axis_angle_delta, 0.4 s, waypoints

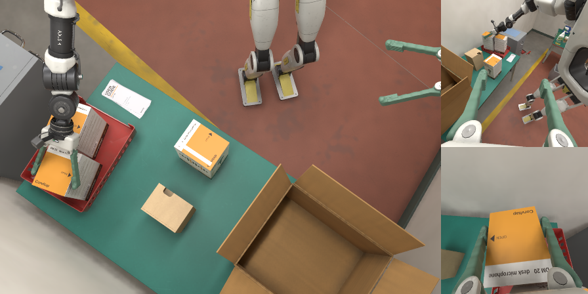R 495 -884 212, 69 -40 -60, -50 -86 0, 120. L 473 31 569, -33 -81 -48, -93 37 3, 124. Camera 753 -427 1447, -20 5 -98, 19 98 1

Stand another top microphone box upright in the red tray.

right position: -0.1 0.1 -0.4; rotation: 0.67 0.74 -0.02 0.3; gripper: 11.5
left position: 0.0 0.1 0.0
